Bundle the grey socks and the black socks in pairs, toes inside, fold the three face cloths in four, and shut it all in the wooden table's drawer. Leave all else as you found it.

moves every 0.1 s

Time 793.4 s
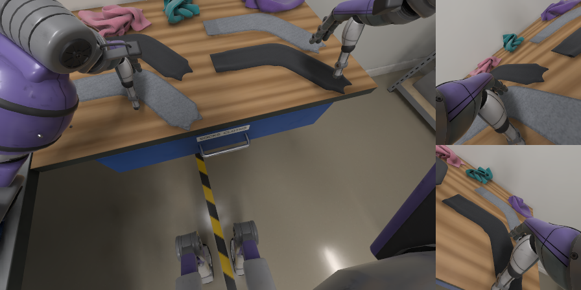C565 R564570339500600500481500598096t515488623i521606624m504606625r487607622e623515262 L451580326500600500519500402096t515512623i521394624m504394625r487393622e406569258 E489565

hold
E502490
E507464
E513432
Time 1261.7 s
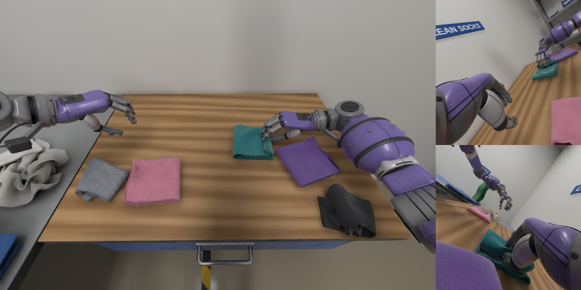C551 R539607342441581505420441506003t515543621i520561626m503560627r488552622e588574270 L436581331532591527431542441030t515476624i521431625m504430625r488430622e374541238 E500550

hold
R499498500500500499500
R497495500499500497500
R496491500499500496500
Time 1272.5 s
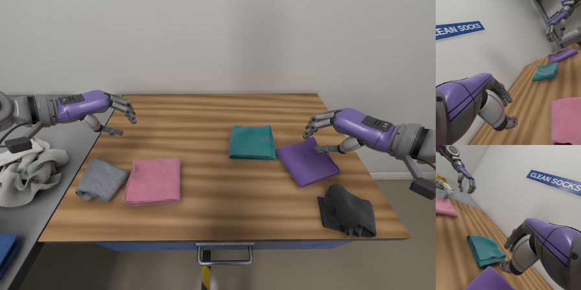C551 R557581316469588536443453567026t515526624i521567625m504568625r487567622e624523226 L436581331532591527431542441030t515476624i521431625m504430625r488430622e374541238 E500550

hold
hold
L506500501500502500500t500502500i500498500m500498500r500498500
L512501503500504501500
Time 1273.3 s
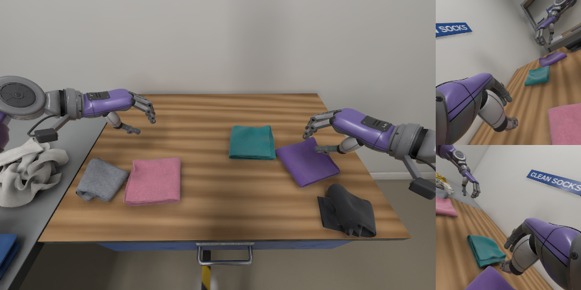C551 R557581316470588536443453567026t515526624i521567625m504568625r487567622e624522226 L449583334532592521422538451035t515478624i521428625m504429626r488428622e378547248 E500550

L534506507499511503500
L532506507499510502500
L533507506498510502500
L534507506498511503500
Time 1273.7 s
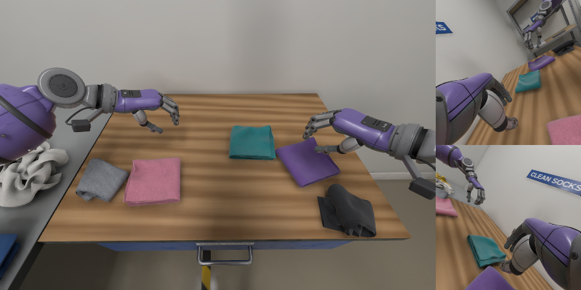C551 R557581316470588536443453567026t515526624i521567625m504568625r487567622e624522226 L464586336532594513414534463035t515478624i521428625m504428626r488428622e386553260 E500550

L533507506499511503500e522506528
L533507506499510503500
L533507505499510503500
R500500500 L534508504500510502500
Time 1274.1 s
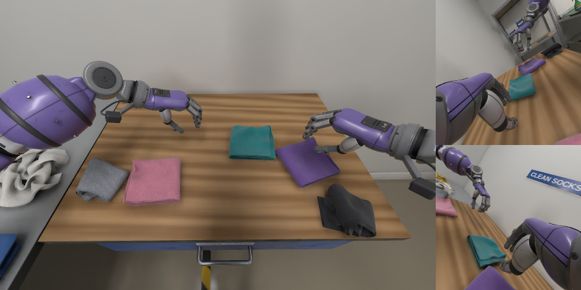C551 R557581316470588536443453567026t515526624i521567625m504568625r487567622e624522226 L479589338529596507407530477035t515478624i521428625m504428626r488428622e396556272 E500550

L536509504500510503500
L537509505500510503500
L537509504500511503500
L535510504500511503500e533500521
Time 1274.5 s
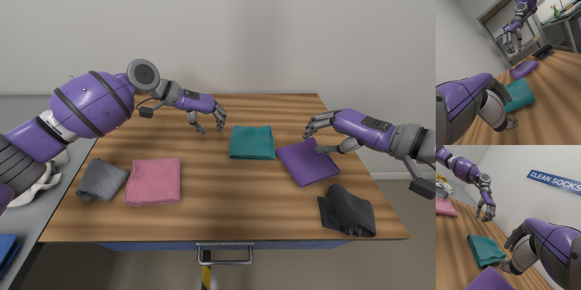C551 R557581316470588536443453567026t515526624i521567625m504568625r487567622e624522226 L495593340525597502404526493035t515478624i521428625m504428626r488428622e411559283 E500550

L533512503500510503500e533499519
L531514503500510503500e533500515
L526515502500509502500
L521518501500507502500
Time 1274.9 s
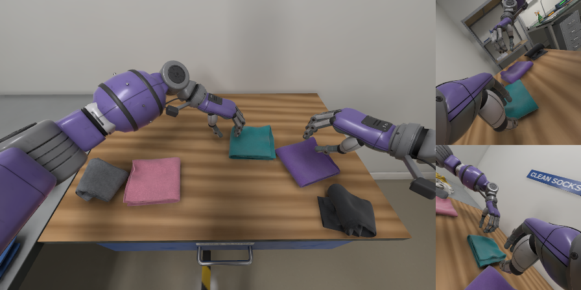C551 R557581316470588536443453567026t515526624i521567625m504568625r487567622e624522226 L507599341522598498403522507035t515478624i521428625m504428626r488428622e425559290 E500550

L515523501500504502500
L510525500
L505521500
L502515500
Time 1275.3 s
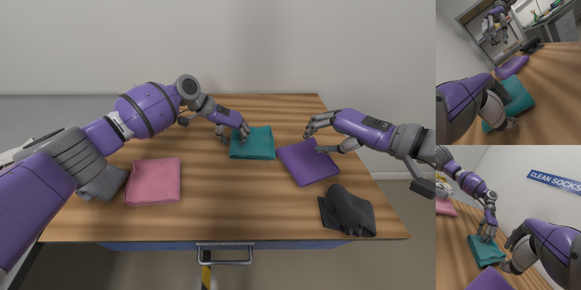C551 R557581316469588536443453567026t515526624i521567625m504568625r487567622e624522226 L511609341520598497403521509035t515478624i521428625m504429625r488428622e433562290 E500550

L500508500
hold
Lm500499500
hold
Lt500497500i500502500m500502500r500503500
L501503500500500500500t500495500i500504500m500504500r500505500
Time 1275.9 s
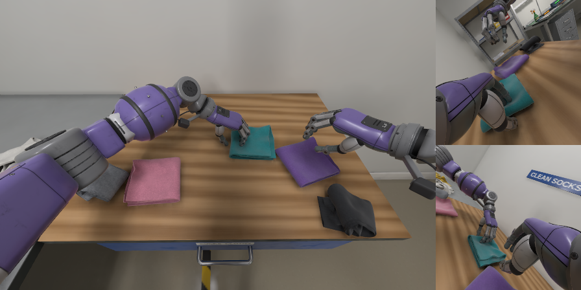C551 R557581316469588536443453567026t515526624i521567625m504568625r487567622e624522226 L511610341521598498403521509034t515478624i521429625m504429625r488428622e433563290 E500550

L502503500t500495500r500505500
L502503500t500495500i500504500m500504500r500505500
L502503500t500496500i500504500m500504501r500505500
L503503500t500496500i500504500r500506500
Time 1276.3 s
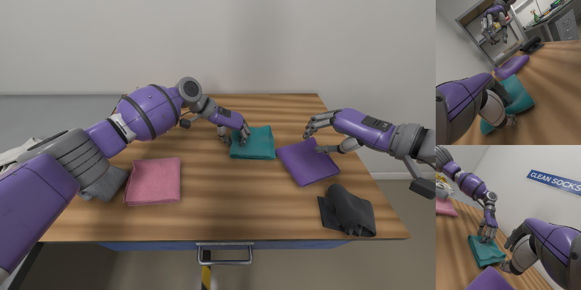C551 R557581316469588536443453567026t515526624i521567625m504568625r487567622e624523226 L512610341521598498403522510022t515471624i521434625m504434625r488434622e434563290 E500550

L503504500t500496500i500504500m500504500r500506500
L502504500t500496500i500504500m500504500r500506500
L502504500t500495500i500504501m500504501r500506499
L503504500t500495500r500506499
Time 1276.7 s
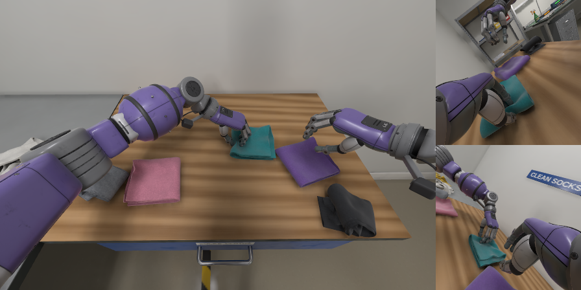C551 R557581316469588536443453567026t515526624i521567625m504568625r487567622e624522226 L514609341521598498403522510014t515468625i521439625m504439625r487440622e435563290 E500550

L503505500t500494499i500505500m499504500r500506499
L503505500t500497499i500506500m499505500r500505500
L503505500i500506500r500505500
Li500507499m500505500r500505500
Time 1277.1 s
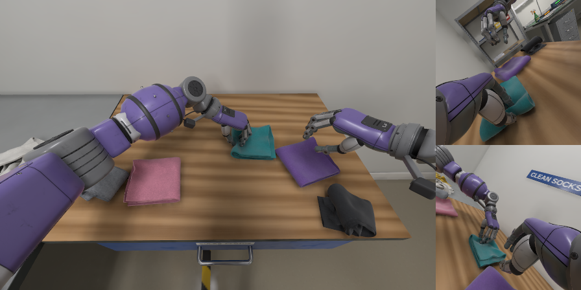C551 R557581316469588536443453567026t515526624i521567625m504568625r487567622e624523227 L515609341521598498403522510011t515471626i521445626m504444625r487446622e436563291 E500550

L501506500i500507499m500505500r500506500
Li500502499m500505500r500506500
Lm500505500
Lt501486497i499506498m500502499
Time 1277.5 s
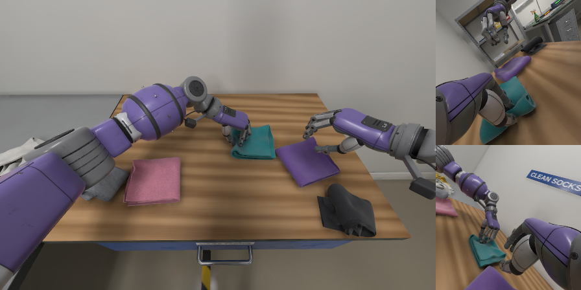C551 R557581316469588536443453567026t515526624i521567625m504568625r487567622e624523227 L516609341521598498403522510010t515473626i521449626m504448626r487452623e436563291 E500550

Lt502475493i499511496m501505497
Lt503465487i498516493m501508496
Lt504463486i498518492m501509496
hold
Lt503464486
Li496518492m500509496
L499505500t503464485
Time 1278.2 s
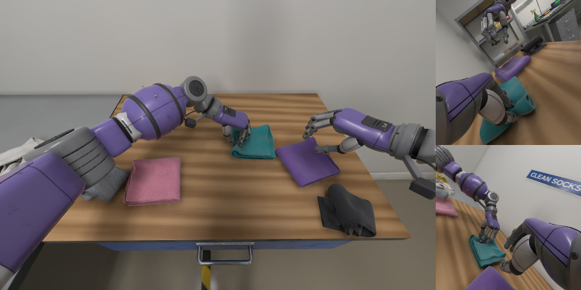C551 R557581316469588536443453567026t515526624i521567625m504568625r487567622e624523227 L516609341521598498403521510006t516470626i522450625m504449625r487452623e436563291 E500550

L498501500m501510495
L497495500
L496489500
L495482500500499498500
